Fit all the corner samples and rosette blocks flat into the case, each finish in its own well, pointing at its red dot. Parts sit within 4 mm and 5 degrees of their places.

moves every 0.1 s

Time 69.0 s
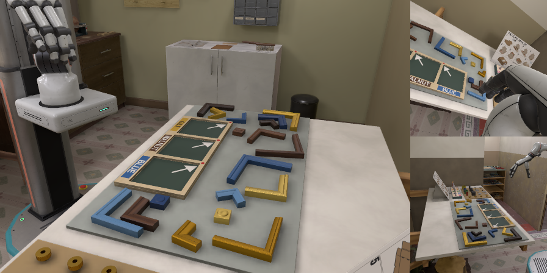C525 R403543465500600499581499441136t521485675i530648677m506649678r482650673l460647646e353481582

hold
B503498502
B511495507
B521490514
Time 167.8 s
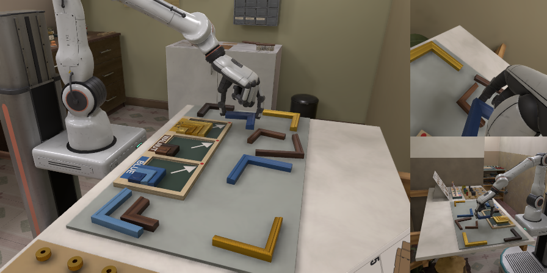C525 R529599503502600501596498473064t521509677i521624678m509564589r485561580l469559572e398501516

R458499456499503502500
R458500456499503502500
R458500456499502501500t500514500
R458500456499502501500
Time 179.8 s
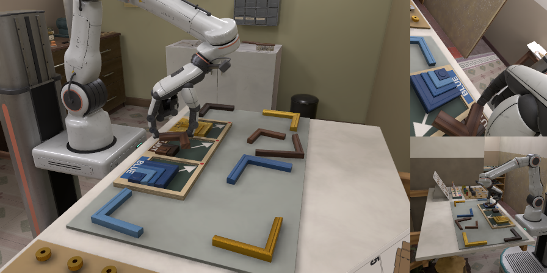C525 R480599466498600498401498489049t522518677i521614678m509564589r485561580l469560572e421504509

R504502531503531499500
R503505526503526500500
R502510519503518500500
R502513512502511499500
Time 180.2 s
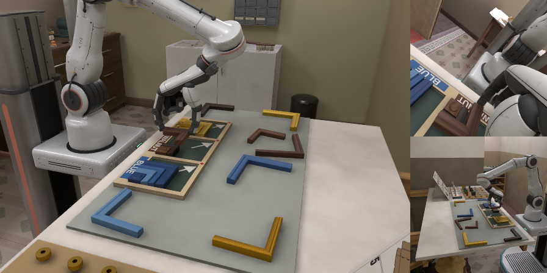C525 R481602477498600499404498527049t522518677i521614678m509564589r485561580l469560572e425505507

R501513505
R499510502502501499500
R499506501
hold
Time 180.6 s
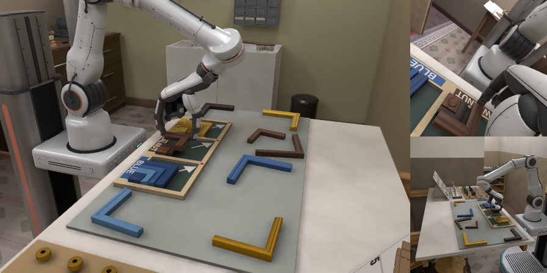C525 R482607479498600501405498531049t522518677i521614678m509564589r485561580l469560572e426505506

hold
hold
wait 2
R499500499
hold
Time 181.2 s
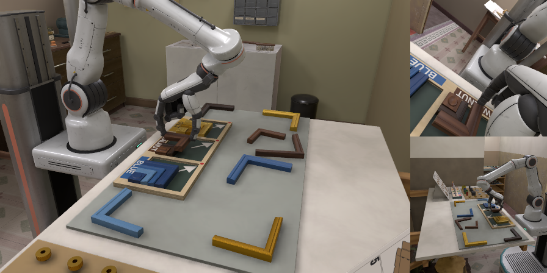C525 R482607479499600501405498531049t522518677i521614678m509564589r485561580l469560572e426505506

hold
hold
R499503499500501501500
R499508499499501502500
R500510500
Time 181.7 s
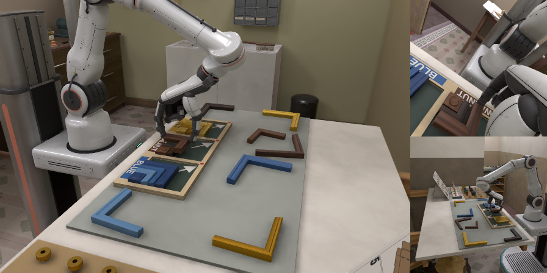C525 R482609478497600501405497532049t522518677i521614678m509564589r485561580l469560572e428506506

R500509500
R499507500500500500500
R499504500
R498501499
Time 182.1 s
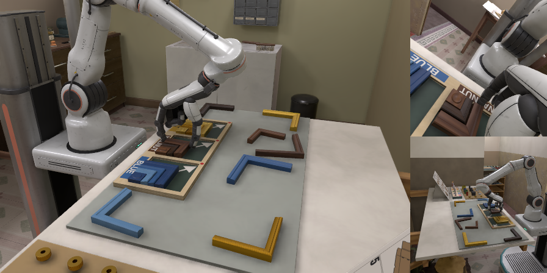C525 R482612478496600500405496532049t522518677i521614678m509564589r485561580l469560572e429506505

R497500499t501511499i501489499
R496500499t500504500i500496500
R496499498t500499500i500501500
R498499499500500501500t500499500i500501500
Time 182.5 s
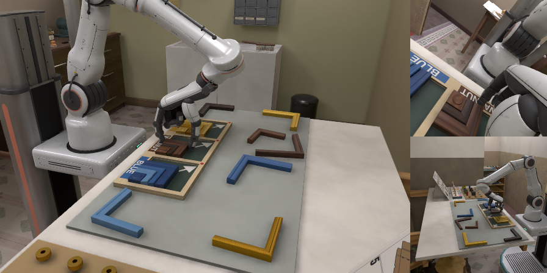C525 R481612478497600500405497532051t521517677i521614678m509564589r485561580l469560572e429506505

Rt500499500i500502500
Rt500498500i500502500
R499500499t500495500i500505500m500499503r500499502l500499502
Rt500496500m500499508r500500505
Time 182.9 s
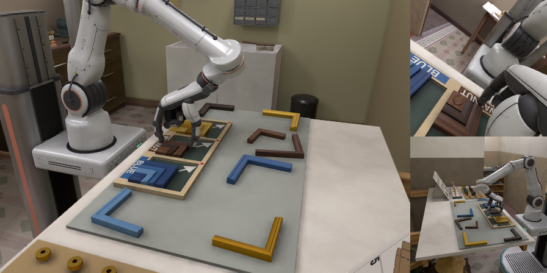C525 R481612478496600500405496532054t521515677i521617678m509564589r485561580l469560572e429506505

Rt500498500m500497510r500498505l500498505
Rm500499510r500497509l501497508
R499497500m500500508l501499505
R498494499r500499507l501501504
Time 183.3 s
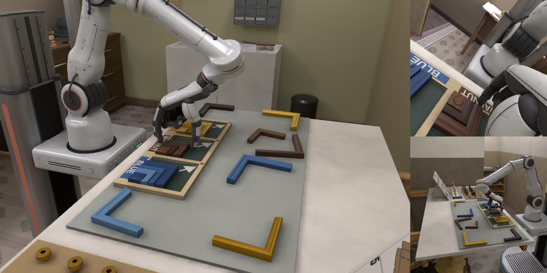C525 R481613477496600500405496532057t521512677i521620678m509561601r486558588l469556580e429506505

R499488499m500500503r500500503l501500502
R500482500t500498500i500503500r500500503
R502478501500498500500t500492500i500509500m500500501l500499502
R506478503500496500500t500491500i500510500l500499502
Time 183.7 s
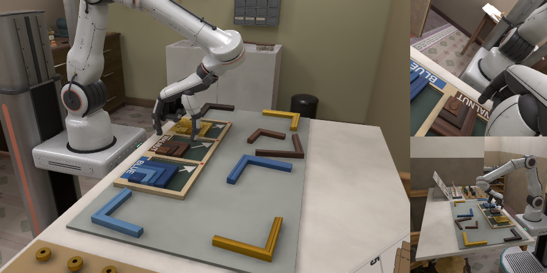C525 R481606477496600500405496531059t521511677i521622678m509561605r486557593l469557582e427505506

R518482506500490500500
R530488510500483500500i500502500l501499501
R541494515500476500500
R549498518500472500500
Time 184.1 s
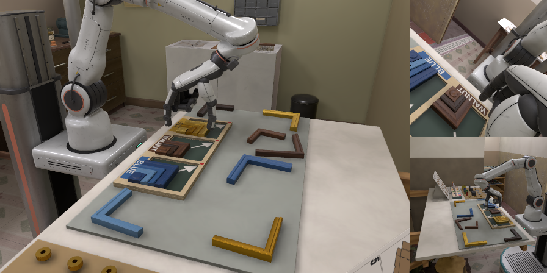C525 R493599482496600500400496507072t521503677i521630678m509562605r486557594l470555584e433507508

R552500519500470499500
R552501518500469499500
R552503518501469498500
R553507518501469498500
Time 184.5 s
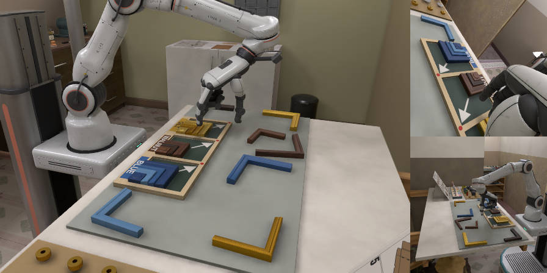C525 R516600490496600499408496462072t521503677i521630678m509562605r486557594l470555584e447514513

R553511518501469498500
R550513518501471498500
R543513516501474497500
R535512513501479497500
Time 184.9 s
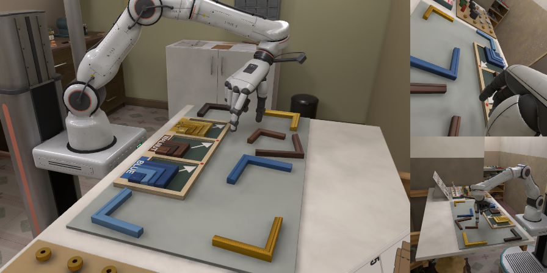C525 R538605497497600499432497427072t521503677i521630678m509562605r486557594l470555584e457521520

R522507508500487498500
R511503503500493498500
R504501501
hold
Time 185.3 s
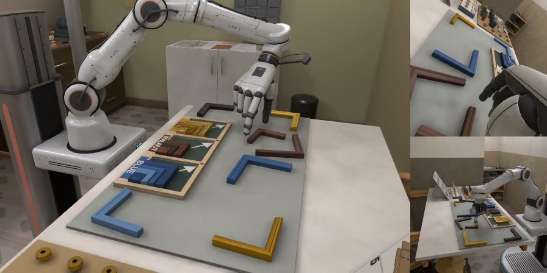C525 R544608500498600499442498419072t521503677i521630678m509562605r486557594l470555584e460524521

hold
R499499499500499499500
hold
hold
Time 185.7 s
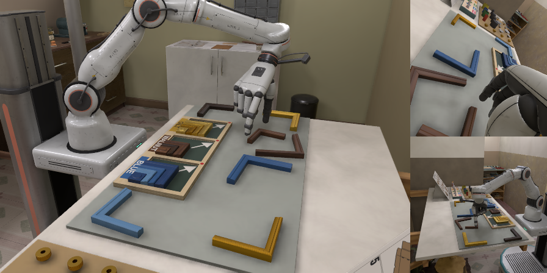C525 R545608500499600499443499418072t521503677i521630678m509562605r486557594l470555584e459523521

R499504500
R499509500
R499513500
R499512500
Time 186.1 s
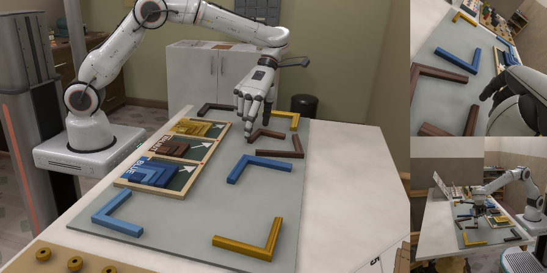C525 R545611500499600499443499418072t521503677i521630678m509562605r486557594l470555584e460524522

R499509500
R499507499t500503500i500498500
R499504499t500505500i500492500
R499502499t500505500i500496500
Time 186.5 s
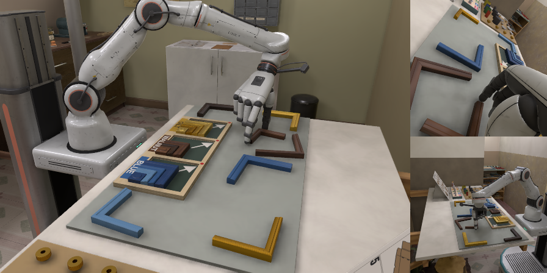C525 R545615500499600499443499418070t521504677i521629678m509562605r486557594l470555584e461525522

Rt500505500i500496500
Rt500505500i500496500
Rt500501500i500499500
Rt500507500i500493500m500500498r500500498l500500499
Rt501514500i501486500m500499495r500500496l501501496
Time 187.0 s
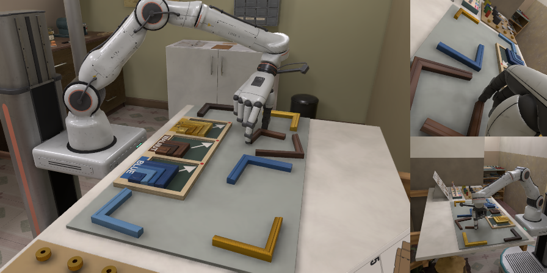C525 R545615500499600499443499418063t521509676i521624678m509562604r486557593l469555584e461525522

R499496500t501519500i501482500r500500496
R499492500m500500495r500500496l501501496
R499483499t500520499i501480499m500500495r500500496l501501497
R498475499r500501496l501501497
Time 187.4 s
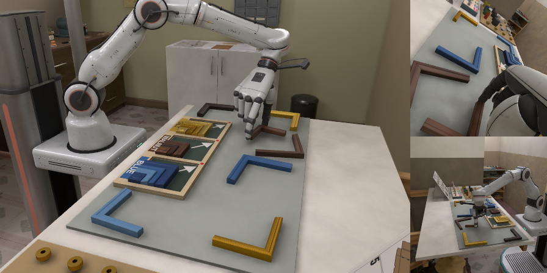C525 R545611500499600499443499418061t521510677i521623678m509561597r486557588l470557578e460524522

R496471499500502500500m500500496r500501496l500501497
R493472498500505500500t501519499m500500496r500501496l500501497
R484481494500510500500i502482499m500500496r500501496l500501497
R474489491500517500500t501518499m500501496r500501496l500501497
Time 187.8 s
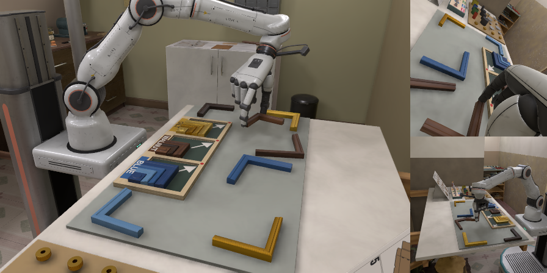C525 R541601499500600499436499423061t521510677i521623678m509561593r486558583l470558575e457521520

R464496488500523500500i502483500l500501497
R457499486500527500500t501516500i501484500m500502498r499502498
R453500486501529501500t501515500i501486500m500502498r499502498
R453500486501530502500t501514500i500486500
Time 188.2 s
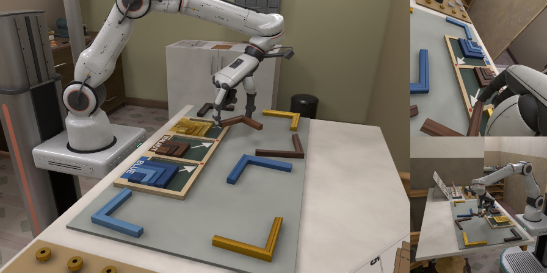C525 R522600493500600500409500458062t521510677i522623678m509564589r486560580l469559572e449516515

R453500485500531502500t501515500i500485500r500502499
R453500485500530501500t501516500i501484500
R453500485501530501500
R452500486501530502500t501517499i501482499
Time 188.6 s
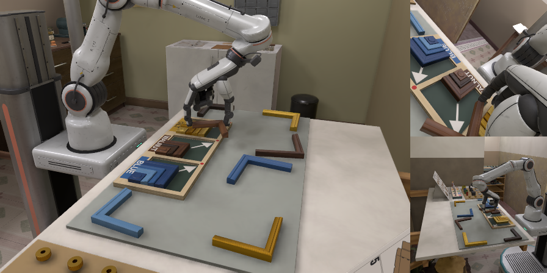C525 R502600486501600500400501503062t521510677i522623678m509564589r486561580l469559572e439510510

R455501487501528502500t501518499i501481499
R458503488500526501500t501519499
R468507490500520501500t501518500i501483500
R480510494501513501500t501516500i501485500
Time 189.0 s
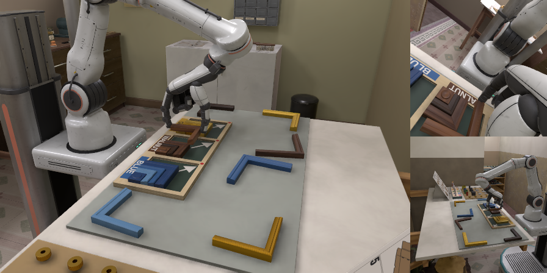C525 R487602482500600501407500536062t521510677i521623678m509564589r486561580l469559572e428506507

R489512497501507501500i501486500
R495511499i501484500
R498508500500500501500t500517499i501483499
R500504500t500518499
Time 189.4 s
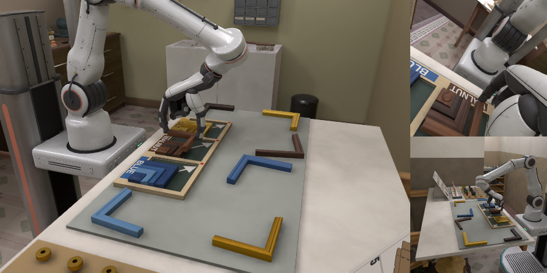C525 R485607481499600501408499540062t521510677i522623678m509564589r486561580l469559572e428506506

hold
Rt501517499i501484500
Rt501515499i501485500
Rt500513500i500487500
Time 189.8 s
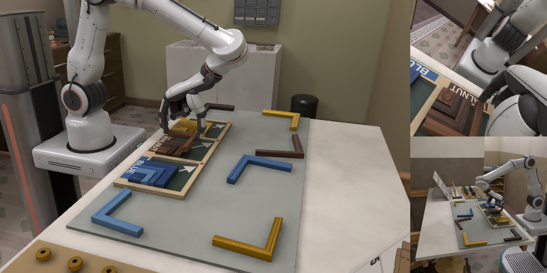C525 R485607481499600501408499540062t521510676i522623678m509564589r486561580l469559572e428506506

R499500500t500512500i500488500
R499504500500500501500t500511500
R500508500500500502500i501489500
R500510500500499502500
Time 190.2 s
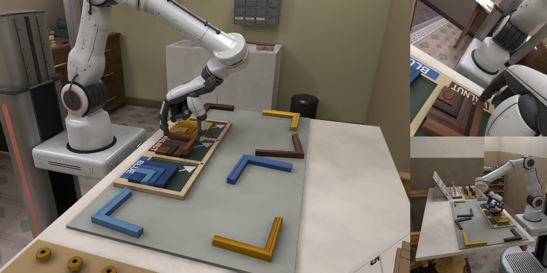C525 R485610481497600501408497539063t521510676i521623678m509564589r486561580l469559572e430507505

R500510500
R499507500
R499504500
R498501499
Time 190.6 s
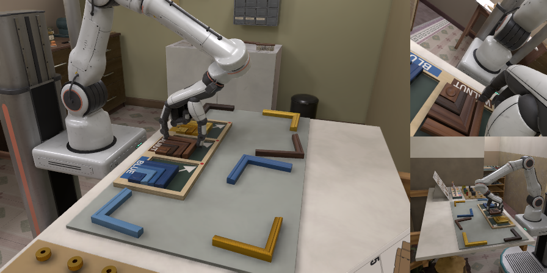C525 R485613481497600501408496539063t521510676i521623678m509564589r486561580l469559572e432507505

R497500499t500509500i500491500
R496500499t500503500i500497500
R496500499t500499500i500501500
R498499499500500501500t500499500i500501500
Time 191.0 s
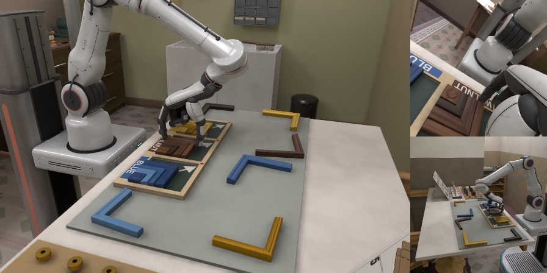C525 R484613481497600501408497539064t521508676i521624678m509564589r486561580l469559572e431507505

R499499499t500499500i500502500
Rt500498500i500503500
R499500500t500495500i500505500m500499503r500499502l500499502
Rt500496500m500499508r500500505
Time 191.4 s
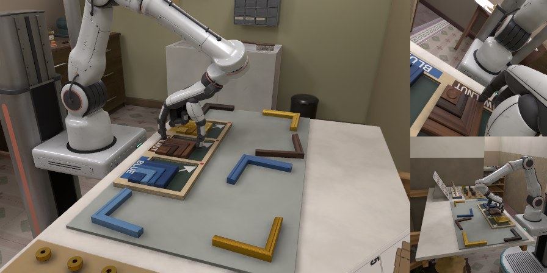C525 R484613481496600501408496539070t521504676i521629678m509563591r486561581l469559573e431507505

Rm500499508r500499506l501497507
Rm500500509r500499504l501498505
R499497500m500500508r500496506l502497505
R499494500i500499500m500499507r500497505l501499506
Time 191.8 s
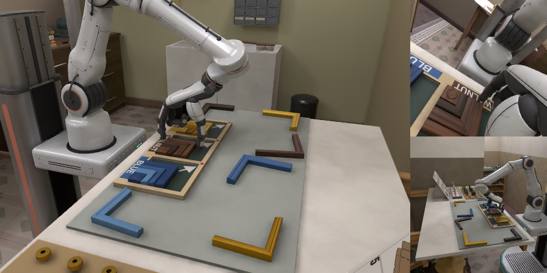C525 R484612481496600501408496539072t521503676i521630678m509563602r486558588l470555580e431507505

R500488500r500498506
R500482500t500498500i500502500r500500503l500501504
R500477503500499500500t500493500i500508500m500500501r500500503
R501476507500496500500t500489500i500509501
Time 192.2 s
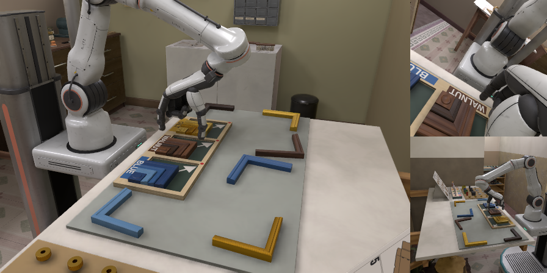C525 R484604482496600501407496537079t521498676i521635678m509562605r486557593l470556585e429506506

R504481519500489500500i500509500
R507488533500482500500
R509494546499475500500
R511498552500470500500
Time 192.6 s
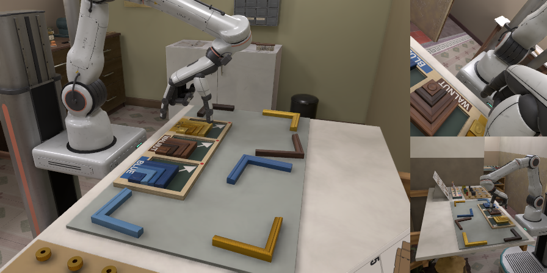C525 R488599498496600499400497506089t521492676i521641678m509562605r486557594l470556585e426505512

R511499555500469500500
R511499555501469499500
R512500556501468499500
R512500556501468499500
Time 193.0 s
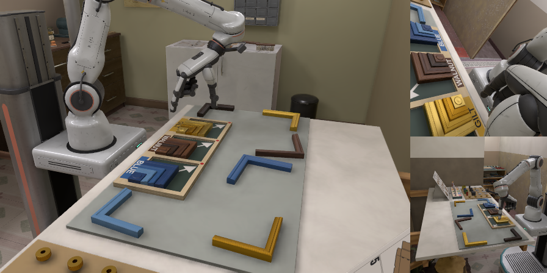C525 R493599523498600497409497458089t521492676i521641678m509562605r486557594l470556585e427505521

R512503556502469499500
R512506555502469499500
R512510554502469500500
R512513553502470500500
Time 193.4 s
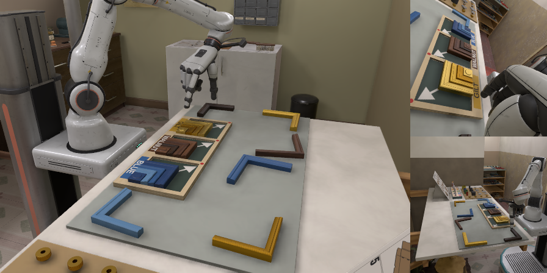C525 R499603548498600497439497421089t521492676i521641678m509562605r486557594l470556585e429507531

R510513545502474499500
R508511536503479499500
R505507522503487499500
R502504510502494499500
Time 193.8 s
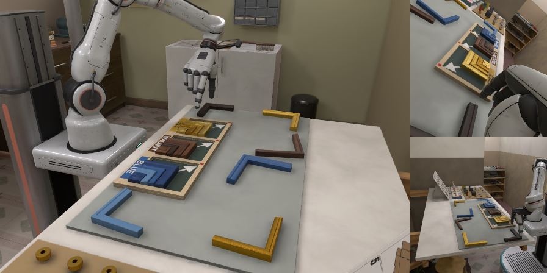C525 R502607562499600498463498407089t521492676i521641678m509562605r486557594l470556585e431509538

R501501502
hold
hold
hold
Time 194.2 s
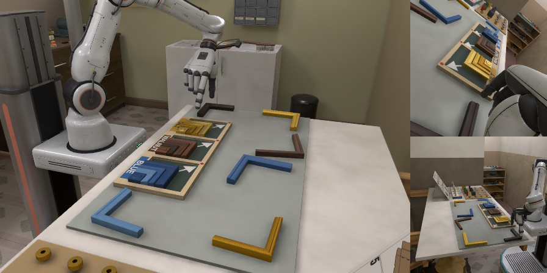C525 R502608562500600499464499407089t521492676i521641678m509562605r486557594l470556585e431509538

hold
hold
hold
R499499498
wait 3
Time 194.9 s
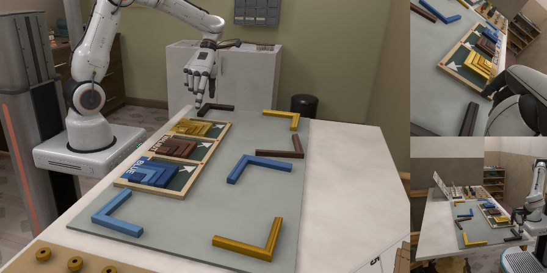C525 R502608562500600499463499407089t521492676i521641678m509562605r486557594l470556585e431509538

R500505500500499500500
R500510500
R499513500
R499512499
